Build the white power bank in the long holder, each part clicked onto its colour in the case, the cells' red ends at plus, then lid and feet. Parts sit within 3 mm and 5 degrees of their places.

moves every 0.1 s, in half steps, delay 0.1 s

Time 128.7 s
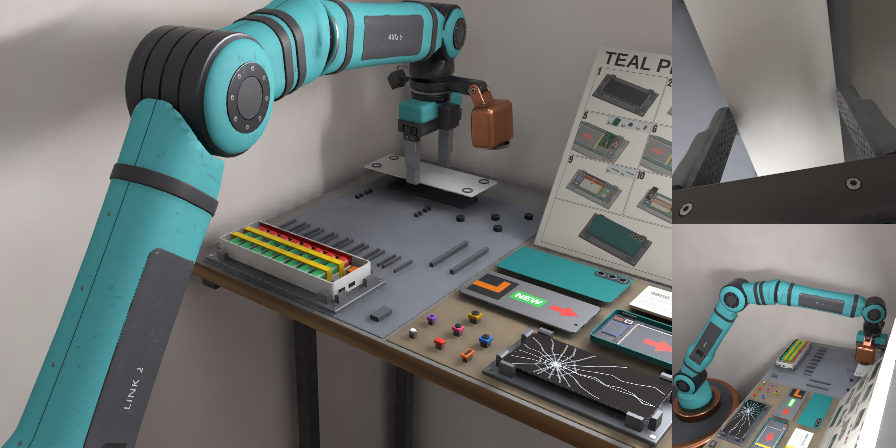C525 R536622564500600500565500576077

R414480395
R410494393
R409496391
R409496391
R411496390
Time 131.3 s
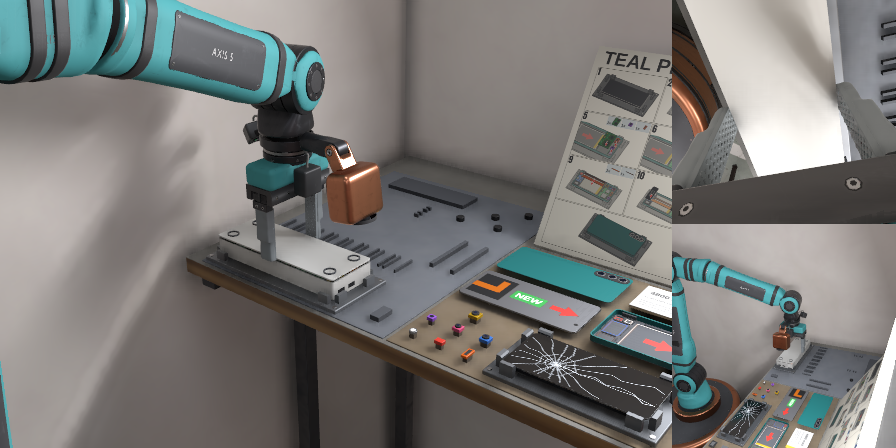C525 R485627502500600500565500576077

hold
hold
R499498498
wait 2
R499488498
R499482498
R499482498
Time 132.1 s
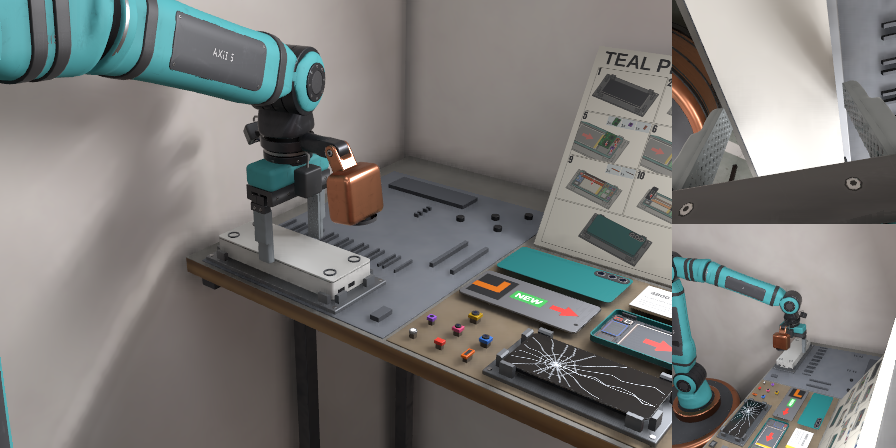C525 R485626502500600500565500576086

hold
hold
R497498499500500500460
R499498498500500500460
R499498498500500500462
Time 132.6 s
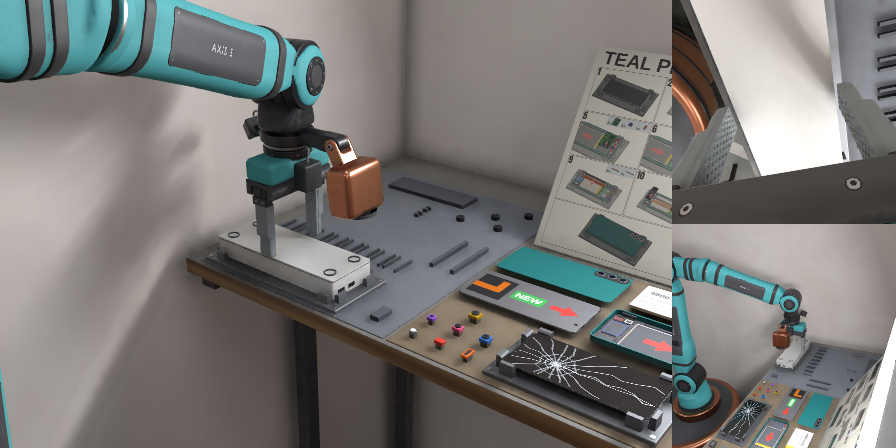C525 R485625502500600500565500576067

hold
hold
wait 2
R497502499
R497508499
R497514499
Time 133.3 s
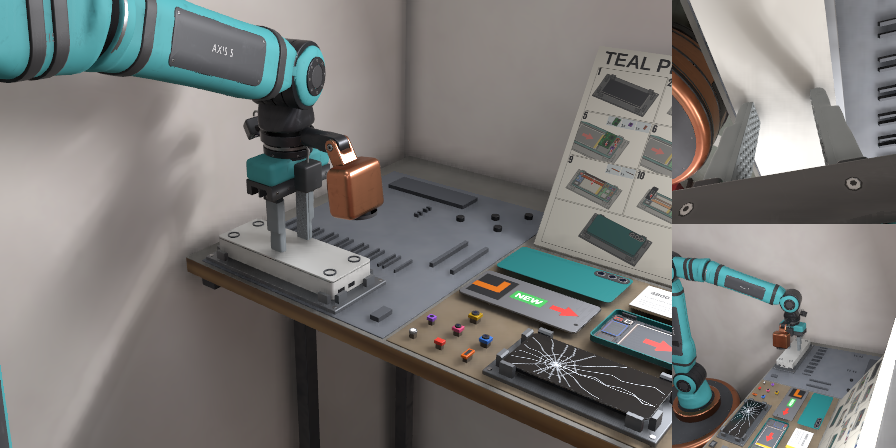C525 R485625502500600500565500576040

R499518498
R499522498
R499528498
R499530498
R499528498
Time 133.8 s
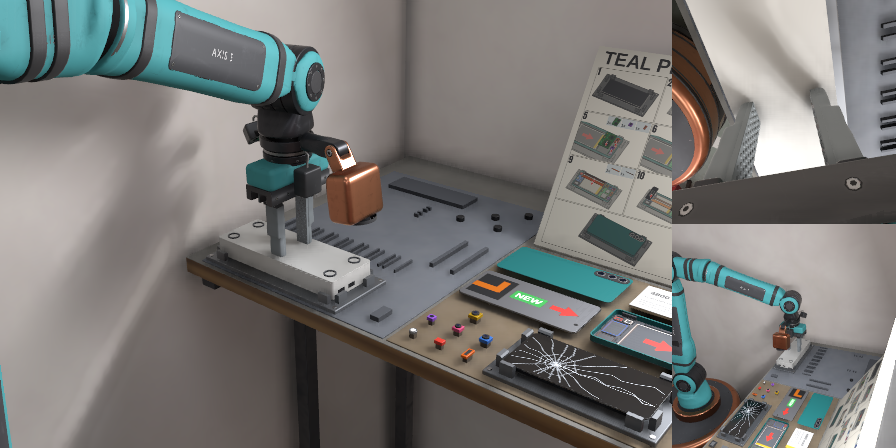C525 R485626502500600500565500576040

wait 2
R499504498
R502484499
R516474507500490500500
R536470518502478499500
R569478533502458499500
R597490549500444500486
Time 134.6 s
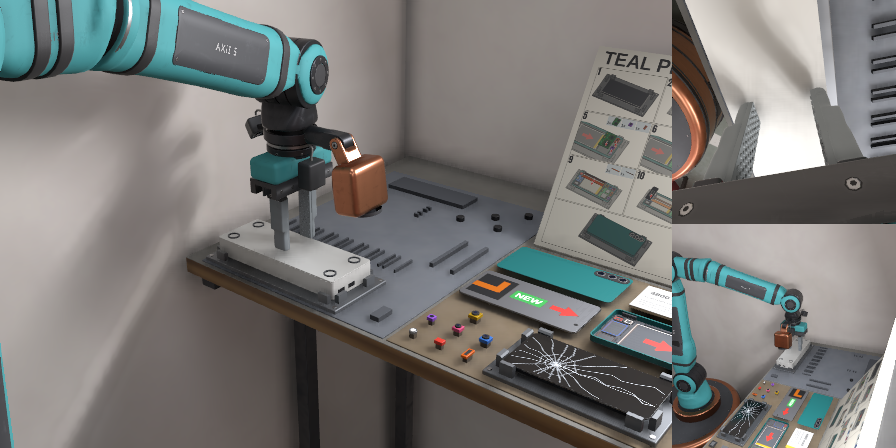C525 R488623504500600500560500580040

R618496560500432500500
R625496565500426500500
R628496566502424499500
R628496566502424499500
R628498566501424497500
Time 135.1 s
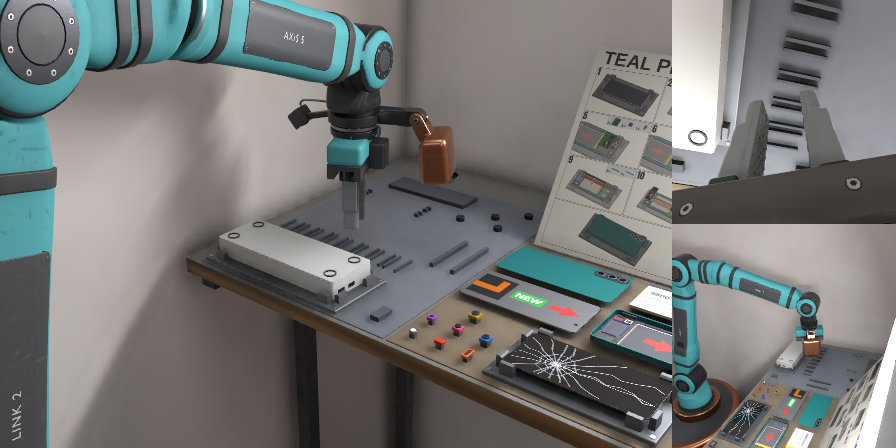C525 R509623515499600500521500598026

R628498566501424497500
R628498566501424497500
R628496566502424499500
R627496569502424499500
R626498567502426499500
